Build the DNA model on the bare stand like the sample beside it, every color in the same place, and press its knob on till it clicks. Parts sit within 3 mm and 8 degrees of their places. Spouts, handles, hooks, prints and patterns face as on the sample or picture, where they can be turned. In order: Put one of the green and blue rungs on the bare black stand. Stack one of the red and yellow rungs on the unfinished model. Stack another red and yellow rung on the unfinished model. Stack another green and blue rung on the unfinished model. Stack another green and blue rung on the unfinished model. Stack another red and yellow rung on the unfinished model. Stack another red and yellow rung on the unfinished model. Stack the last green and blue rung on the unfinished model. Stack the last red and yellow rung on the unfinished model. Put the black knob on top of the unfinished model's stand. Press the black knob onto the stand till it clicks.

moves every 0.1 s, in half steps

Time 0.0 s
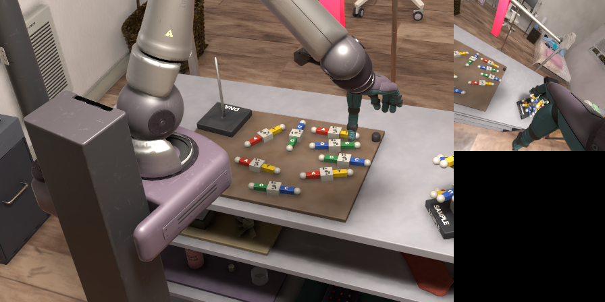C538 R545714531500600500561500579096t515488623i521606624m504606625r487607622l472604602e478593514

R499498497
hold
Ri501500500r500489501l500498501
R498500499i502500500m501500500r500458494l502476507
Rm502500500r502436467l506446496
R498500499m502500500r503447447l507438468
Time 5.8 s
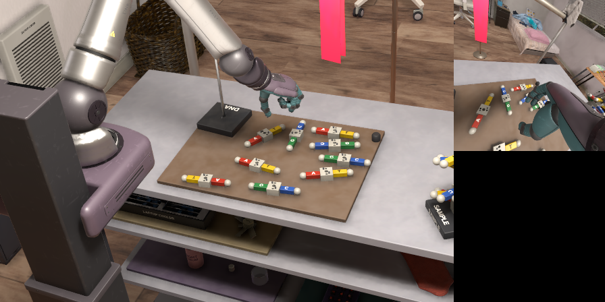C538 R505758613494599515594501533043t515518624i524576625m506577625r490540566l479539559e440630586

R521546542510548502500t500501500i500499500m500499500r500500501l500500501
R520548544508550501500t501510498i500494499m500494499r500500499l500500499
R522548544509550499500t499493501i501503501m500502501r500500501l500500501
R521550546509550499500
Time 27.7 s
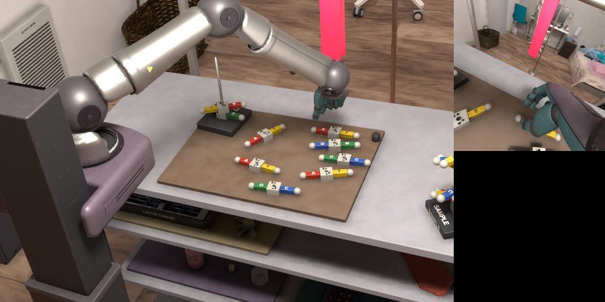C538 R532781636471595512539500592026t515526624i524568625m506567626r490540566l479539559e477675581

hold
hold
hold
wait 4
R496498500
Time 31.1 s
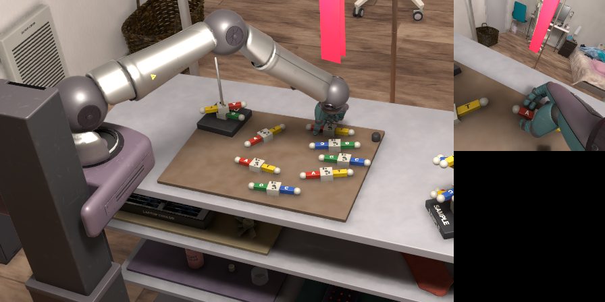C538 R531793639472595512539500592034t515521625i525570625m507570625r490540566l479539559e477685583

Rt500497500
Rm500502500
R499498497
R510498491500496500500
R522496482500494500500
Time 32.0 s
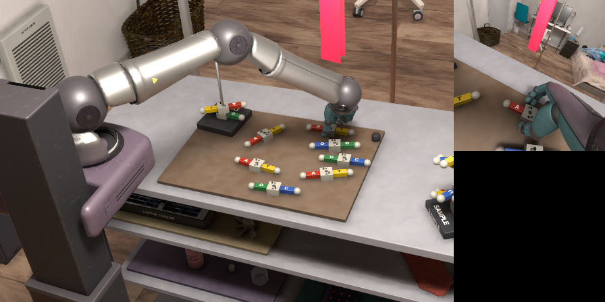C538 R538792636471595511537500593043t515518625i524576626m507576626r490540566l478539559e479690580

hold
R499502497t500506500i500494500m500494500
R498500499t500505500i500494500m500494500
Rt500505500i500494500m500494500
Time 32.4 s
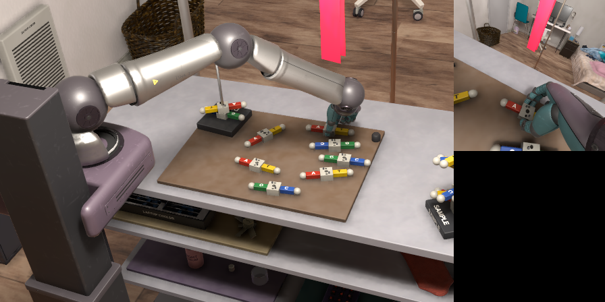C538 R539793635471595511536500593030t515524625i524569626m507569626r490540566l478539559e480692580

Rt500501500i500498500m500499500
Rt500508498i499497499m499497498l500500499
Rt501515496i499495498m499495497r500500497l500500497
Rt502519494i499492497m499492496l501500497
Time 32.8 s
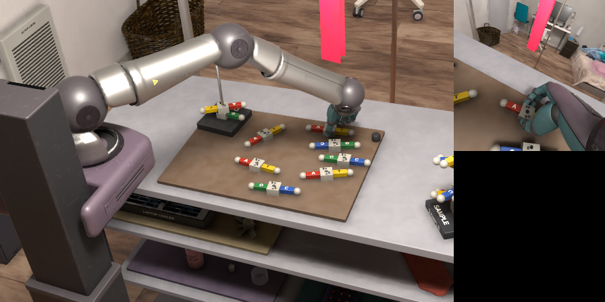C538 R539793635471595511536500593027t515525625i524568626m506568625r490540565l478539558e480692580

R496486500t502517495m500492497r500500497
R490466503t501517495i499490497m500491497r500500497l501501498e499466502
R478438509500494500500i499490498l501501498e493438506
R460416517500484500500r500500497l500500498
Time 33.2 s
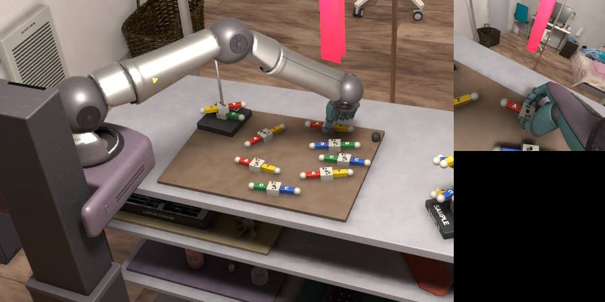C538 R538789636471595511536500593026t515526624i524567625m506568625r490540561l479540555e479687580

R438402528500474500500r500500497l500500498
R422398537500466500500
R410402541500460500500r500501497l500501498
R402408545500456500500
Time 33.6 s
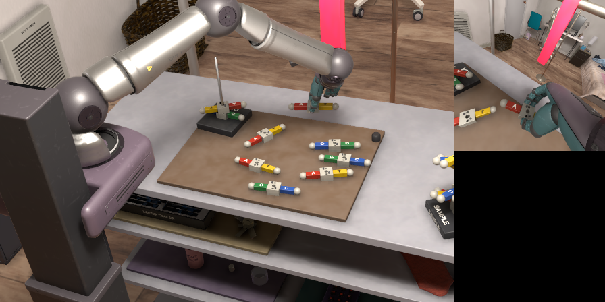C538 R527773641470595507520500598026t515526624i524567626m506568625r490540558l479540553e474672584

R398414545500452500500
R397418547499452502500r500501499l500501499e453442527
R398420545499452502500e457448524
R398422543499452502500e457454524
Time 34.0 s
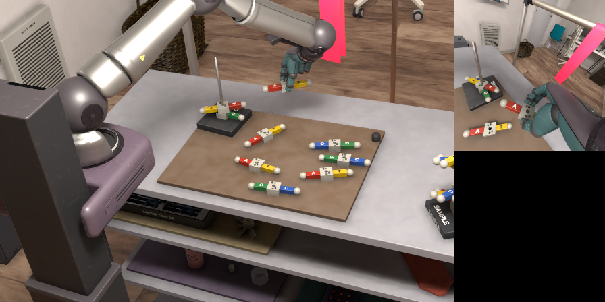C538 R510760648469595498493500600026t515526624i524567626m506568625r490542557l478542552e467661589

R398422539500452500500t502517495r499501499l500500499e455454524
R397422536500452500500
R394422533500452500500
R391420530499452502500
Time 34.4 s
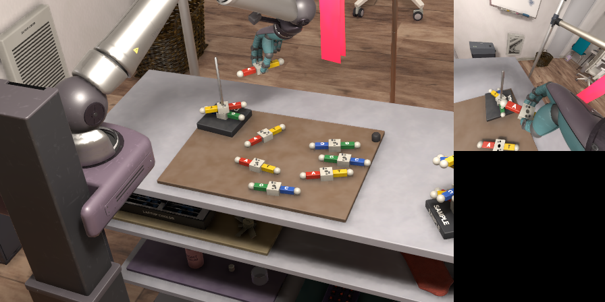C538 R494747654471595490467500594026t515526624i524567626m506567625r490542556l478542551e459653593

R387422528499454502500
R383424527500456500500
R388446526500460500500e449466515
R401478525500464500500
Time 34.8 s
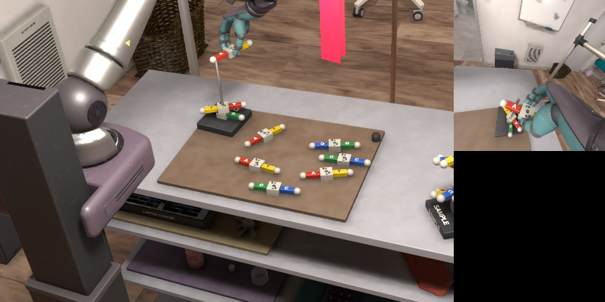C538 R475735659475595483444500583026t515526624i524567626m506567625r490542556l478542551e449645595

R428504520499474502500
R459510512
hold
hold
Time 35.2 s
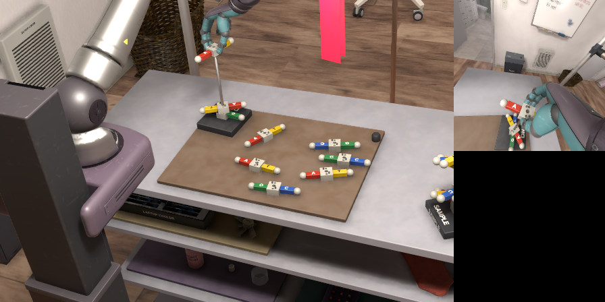C538 R466736662476595480435500576026t515526624i524567626m506567625r490542556l478542551e446645598

hold
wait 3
R501498496
hold
R501500496
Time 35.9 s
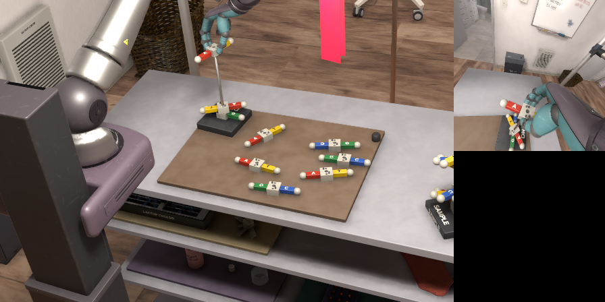C538 R466736662476595480435500576026t515526624i524567626m506567625r490542556l478542551e446645598

hold
hold
R501506496499500502500
R501514496500502504500
R501520496
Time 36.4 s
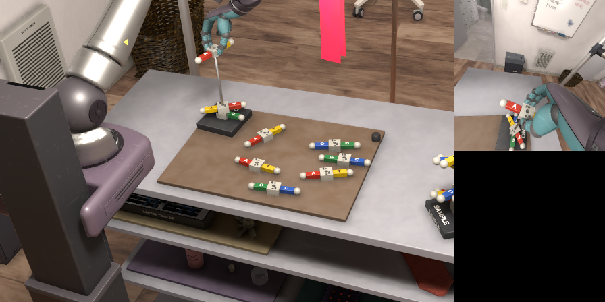C538 R466737661475595480435499576026t515526624i524567626m506567625r490542556l478542551e446646598

R501524498
R501528498
R498538499
R499566497
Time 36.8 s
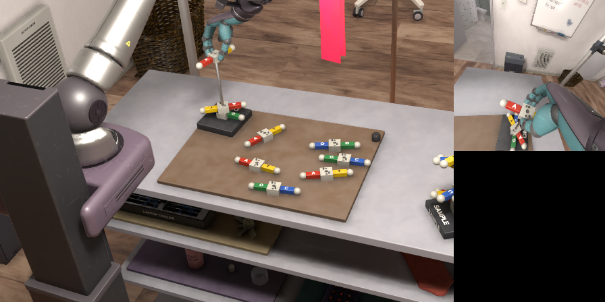C538 R467742661474595480436498577026t515526624i524567626m506567625r490542556l478542551e448649599

R499596497
R499618497e528574523
R501626498e530584522
R501628498500500500500e529590519
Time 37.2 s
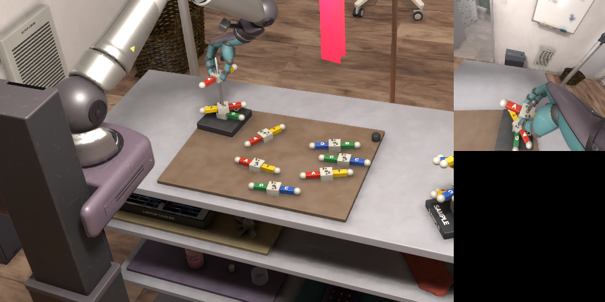C538 R466759662474594480436498576026t515526624i524567626m506567625r490542556l478542551e451659602

R499622497
R499594497t503518496i498490497m500492498r500501500
R499560497
R499528497
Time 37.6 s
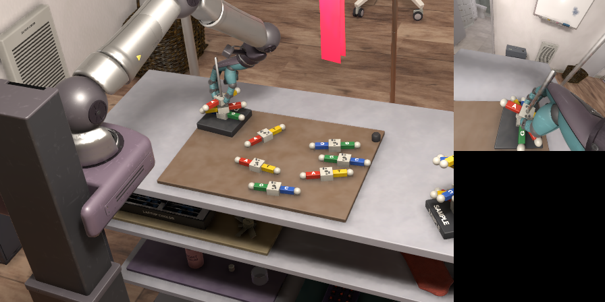C538 R466776661474594480436499576026t516526624i524567625m507567625r490543556l478542551e454671605

R499512497t501514497i499492498m500494498
Rt500505499i500497500m500498500
R501502498t500499500i500501500m500501500
R501502498t500497500i500503500m500504500
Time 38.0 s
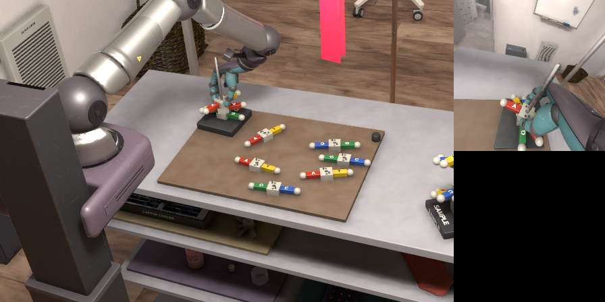C538 R466778661474594480436499577028t516525625i524568626m507568626r490543556l478542551e454673605

Rt500495500i500505500m500505500
Rt499494500i500507500m500507500r500498503l500499504
Rt499496500i500505500m500504500r500499503l500499503
Rr500498506l501498506
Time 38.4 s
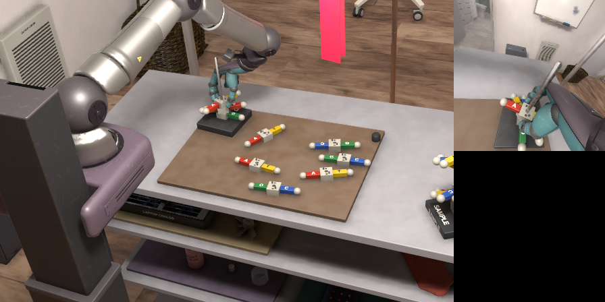C538 R467778661474594480436499577040t515519625i524574626m507574626r490542558l478541553e454673605

Rr500499504l501499503
R502482501500502500500l500500503
R507456505500504500500r500500502l500500502
R529434509500512500500r500500502
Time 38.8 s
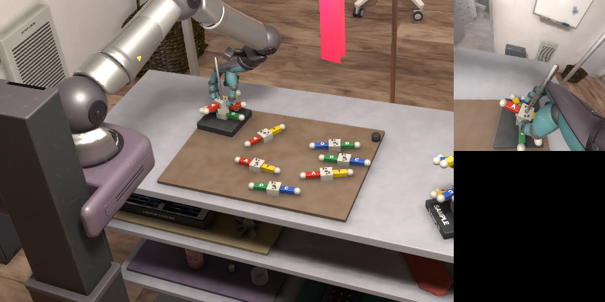C538 R467776662474594480436499577041t515519625i524575626m507574626r490541562l478540557e454671605

R563430509500522500500r500500502
R593446490500532500500r500500502l501500501
R613470461500538500500r500500502l501500501e548490456
R618490431501542498500
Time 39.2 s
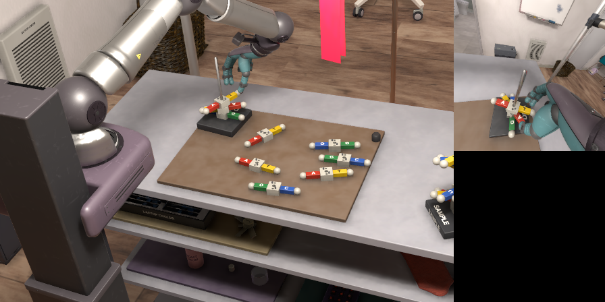C538 R479767662471594484449499586041t515519625i524575626m507574626r490541565l479540559e458668601

R617504409501544498500l500499501
R614510400501546498500
R609514396500548500500
R608518395499548497500e551494438
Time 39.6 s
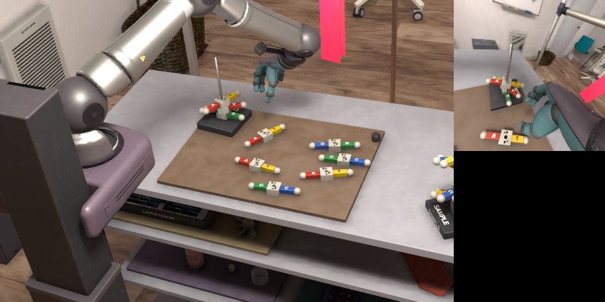C538 R498768647469595492472499596041t515519625i524575626m507574626r490541566l478539560e466665591

R606518394499548497500
R604520394499548497500
R602520393499548497500
R601524390498546499500
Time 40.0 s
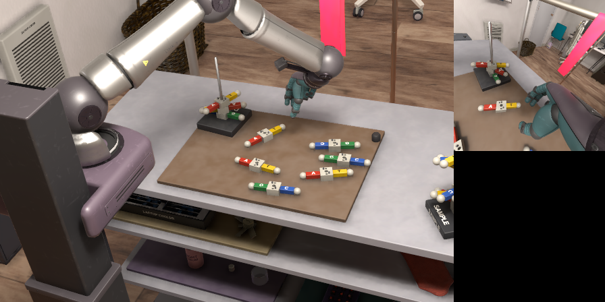C538 R516771630468595500499500600041t515519625i524575626m507574626r490541566l478539560e474665581

R599524390500544500500
R599528390500542500500e544530435
R596532391501540498500e542534434
R589536399499532497500e540546440
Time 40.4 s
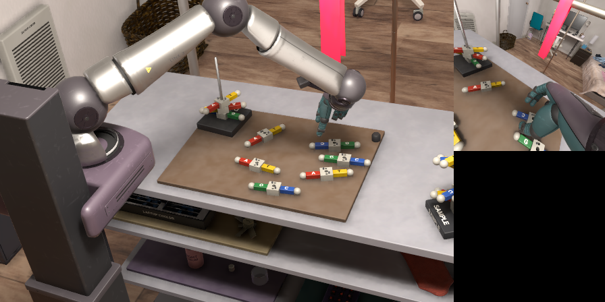C538 R533776613469595508524500597041t515519625i524575626m507574626r490541566l478539560e481669571

R576544411499522497500e534558449
R554540437
R529528462
hold
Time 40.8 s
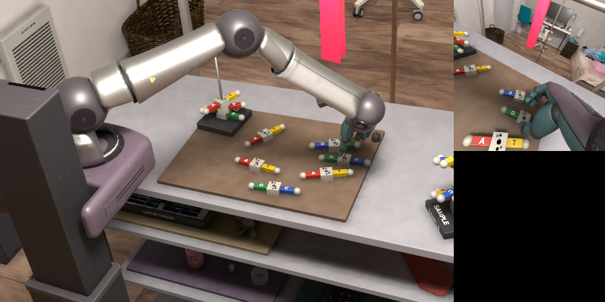C538 R543783601471595510533500594041t515519625i524575626m507574626r490541566l478539560e486677564

R500502496500500500500
hold
hold
R497518501
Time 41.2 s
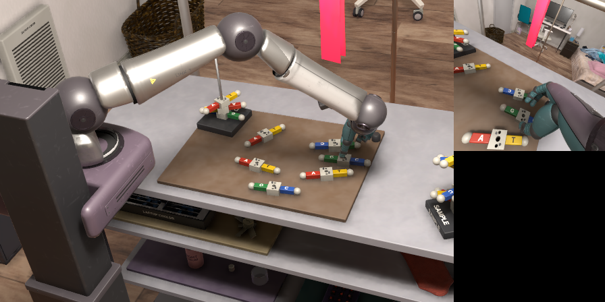C538 R544783600471595510533500594041t515519625i524575626m507574626r490541566l478539560e486678564

R497538501
R497548501
R497544501t500506500i500494500m499494500
R498532499
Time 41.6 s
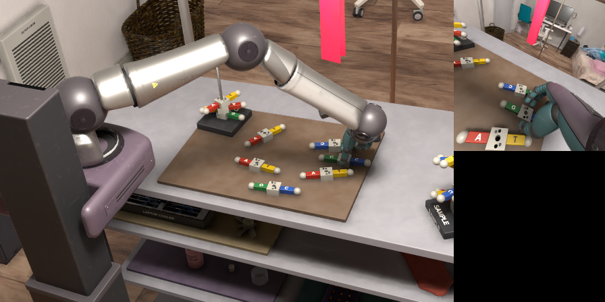C538 R544790601470595510533500594036t515521625i524572626m506572626r490541566l478539560e487684564

R498522499t500506500i500494500m500494500
R496512499t500505500i500494500m500494500
Rt500505500i500494500m500497500
Rt500503499i500497499m500498499
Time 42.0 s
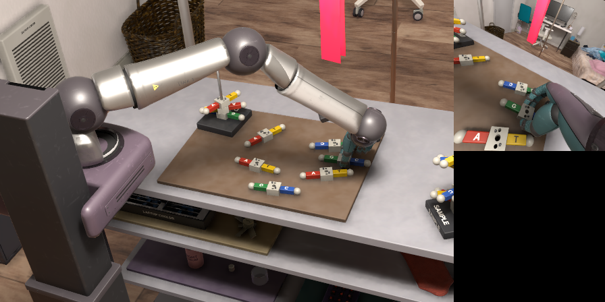C538 R544792601471595510533500594028t515524625i524567626m506568626r490541566l478539560e487686563

Rt501510497i499496498m500496497r500500498l501501498
Rt501517495i499493497m500492496r500500497
Rt502518495i499492498l501501497
R498498499i499491498r500500497
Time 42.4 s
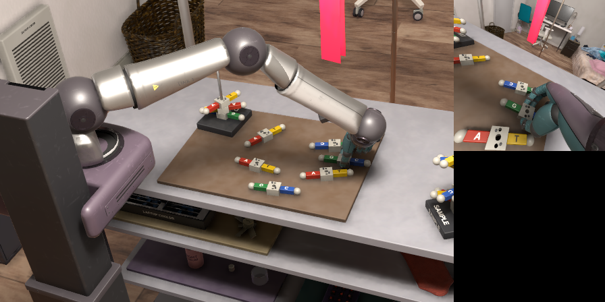C538 R543793601471595510533500594026t515526624i524567625m507567625r490541563l479540557e487687563

Rr500500497l501500498
R497498501l500500498
Rr500500497l500500498
hold
Rr500501497l500501498
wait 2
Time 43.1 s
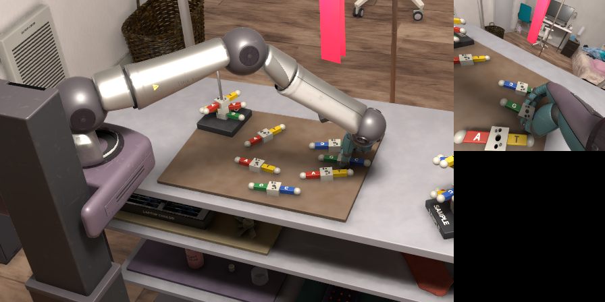C538 R543793601471595510533500594026t515526624i524567625m507567625r490541558l478541553e487687564

R493476502m499492498r500501498l500501498
R486454508500498500500
R471428521500488500500
R452414536500476500500e480424525
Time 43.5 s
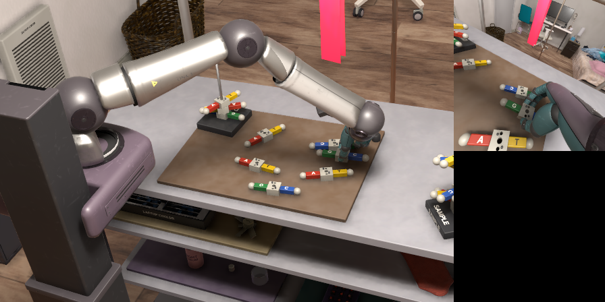C538 R542787602470595510531500595026t515526624i524567625m506567625r490542556l478542551e486681565

R436414551500464500500
R427420558500458500500
R419432562500454500500
R419440562500454500500
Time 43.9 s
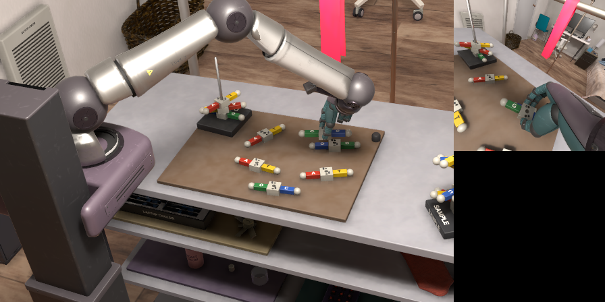C538 R531774611469595503510500599026t515526624i524567625m506567625r490542556l478542551e481669571

R420446560500452500500
R423448559500452500500
R423450559499452502500
R425450557499454502500e468476535
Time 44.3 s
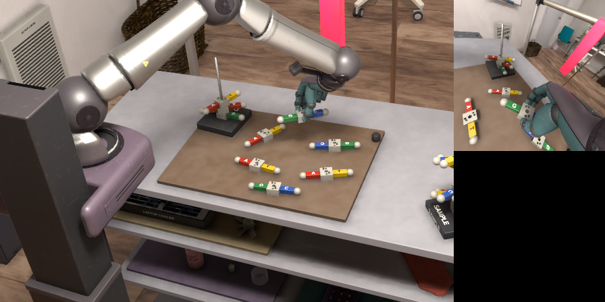C538 R519766620470595495483500599026t515526624i524567625m506567625r490542556l478542551e475663579

R425450557499454502500
R426450556500454500500
R428450554500452500500
R427450554500452500500
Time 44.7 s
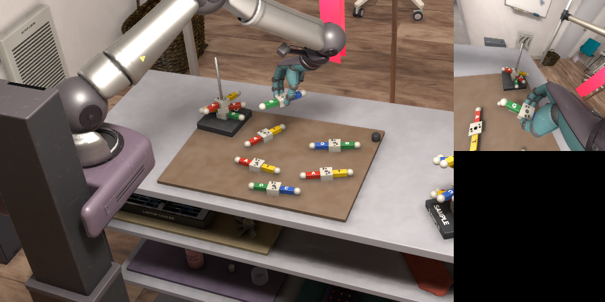C538 R507758629472595487458500591026t515526624i524567625m506567625r490542556l478542551e469659584

R429450552500452500500
R427448552502454501500
R427448552501454503500
R425448551499454502500
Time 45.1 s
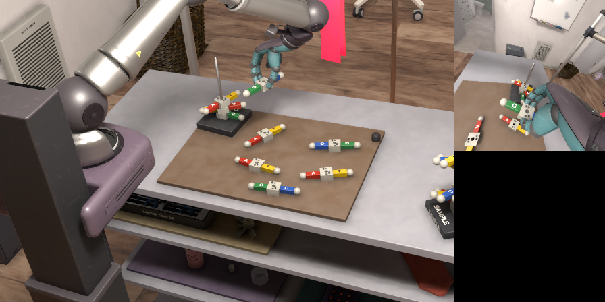C538 R495750638477595480435500576026t515526624i524567625m506567625r490542556l478542551e463657591

R427446554500454500500e464494533
R424446555500454500500
R423444557500452500500
R419446557500452500500
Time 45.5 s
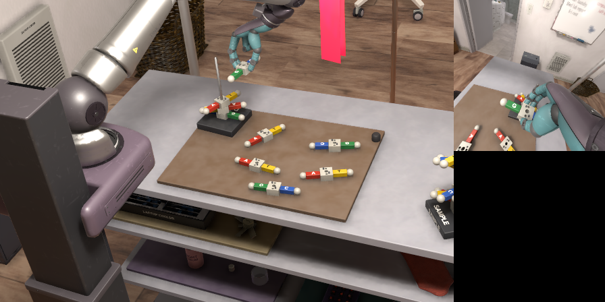C538 R484741647483595475418500557026t515526624i524567625m506567625r490542556l478542551e456656596

R417446563500452500500
R415452567500454500500
R424478561500458500500
R437504553499464502500
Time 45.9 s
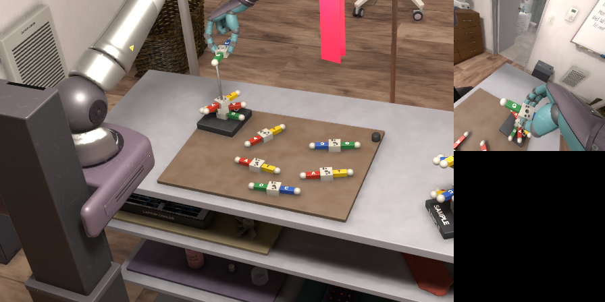C538 R470734657490595471406500533026t515526624i524567625m506567625r490542556l478542551e449658603

R460516534499476502500
hold
hold
hold
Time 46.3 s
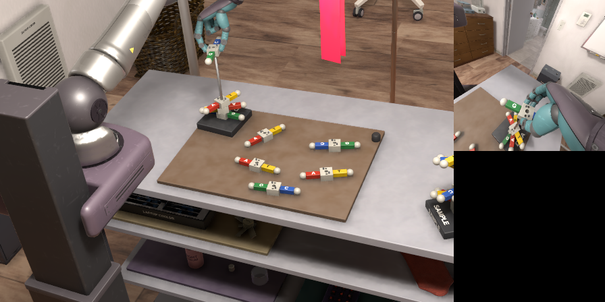C538 R466736662493595470403500523026t515526624i524567625m506567625r490542556l478542551e447663607

hold
hold
hold
Rt500516496r499501499
R501500496
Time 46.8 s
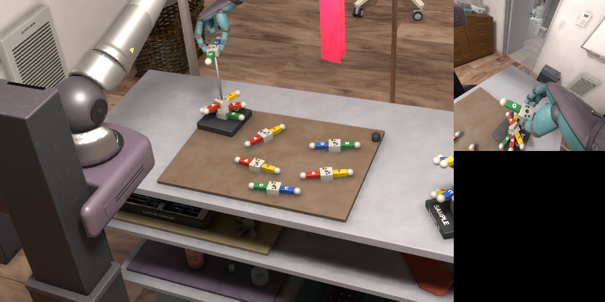C538 R466736662493595470403500523026t515526624i524567625m506567625r490542556l478542551e447663607

hold
hold
R502506494
R502514494499500502500
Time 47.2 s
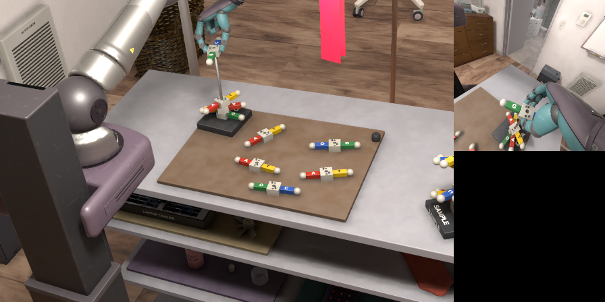C538 R466737662493595470403500523026t514526624i524567625m506567625r490543556l478542551e447664607

R502520494t502517496
R501524496
R501528498
R499538497
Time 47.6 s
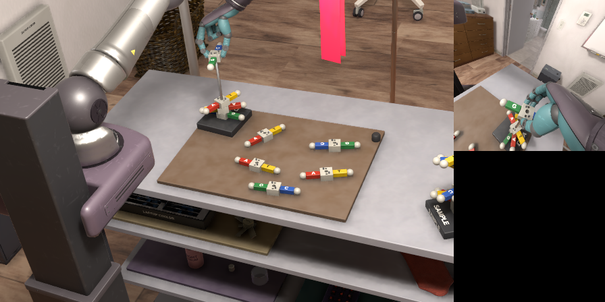C538 R466741662492595469403499523026t514526624i524567625m506567625r490543556l478542551e448666608

R499560497e511538506
R499582497e514552507
R499600497
R501606498
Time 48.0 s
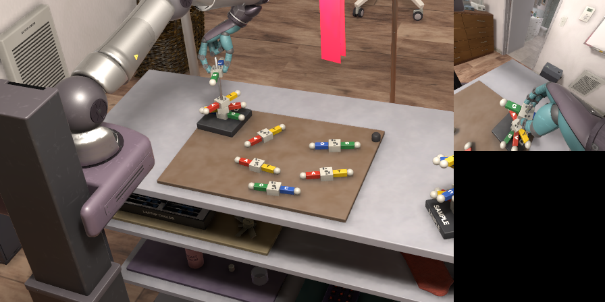C538 R466754662492595469403499523026t514526624i524567625m506567625r490543556l478542551e449673609

R500608496
R500604496
R500580496
R499552497
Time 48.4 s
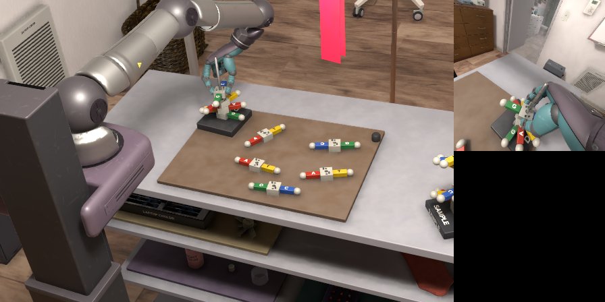C538 R466770662492595469403499523026t514526624i524567625m506567625r490543556l478542551e450686610

R501526498t503517495
R499512497t502513497i499494499m500494498
Rt501504499i500498499m500498499
R499502497t499499500i500501500m500501500
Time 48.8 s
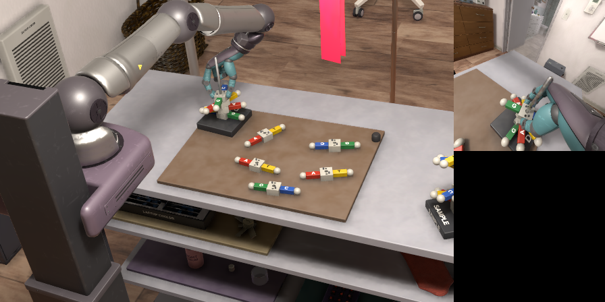C538 R466773662492595469403499523027t515525624i524568625m506568625r490543556l478542551e451689610

Rt499497500i500503500m500503500
Rt499495500i500505500m500505500
Rt500494500i500507500m500507500r500498504l501498502
Ri500504500m500505500r500499504l501497503
